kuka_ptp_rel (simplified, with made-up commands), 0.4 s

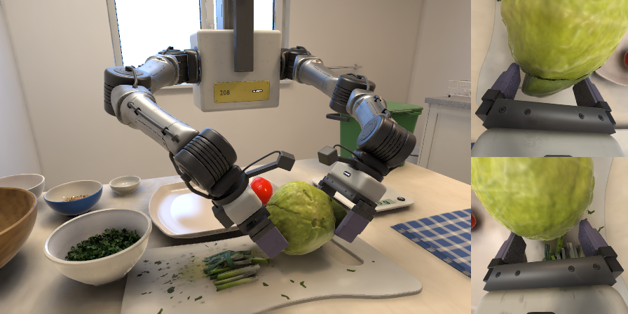R joints 83 26 -100 53 128 -62 107, 686 -160 926, 2 57 -82, 100 -5 -1, 94. L joints 77 2 -82 34 108 -69 111, 690 -28 925, -3 -56 -82, -100 6 0, 94. Torso joints 414. Camera 1110 -341 1214, -91 28 -31, 30 95 -2

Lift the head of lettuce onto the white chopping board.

R: PTP_REL {A1 -0.39, A2 0.11, A3 0.03, A4 0.22, A5 -0.16, A6 0.33, A7 -0.05}
L: PTP_REL {A1 -0.41, A2 0.19, A3 0.00, A4 0.41, A5 -0.19, A6 0.31, A7 0.07}
